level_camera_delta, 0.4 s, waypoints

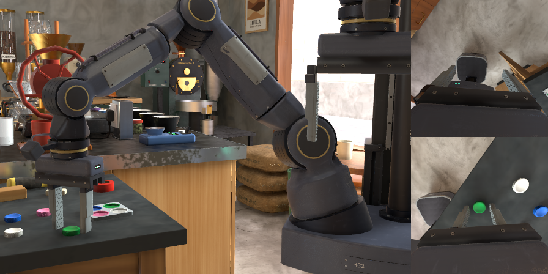R -235 266 806, 0 100 0, -94 0 33, 47. L 194 73 577, 0 100 0, -94 0 33, 110. Camera 284, 0 13 99, 100 -1 0

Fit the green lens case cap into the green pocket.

R500500500500500500477 L500500500500500500500
